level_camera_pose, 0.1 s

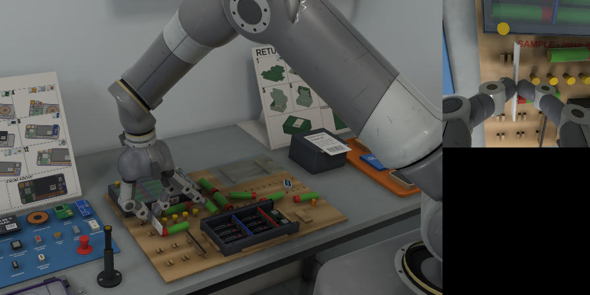R -102 662 935, 11 99 7, 85 -13 52, 0, tips 0 -12 175, 30 109 169, 0 10 178, -30 108 170. Camera 720, 3 47 88, 100 -7 0
R474666484511599507585487552000t500500500i500500500m500500500r500500500

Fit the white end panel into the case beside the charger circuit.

R486662486517598510584480551000t500506497i500496502m500491496
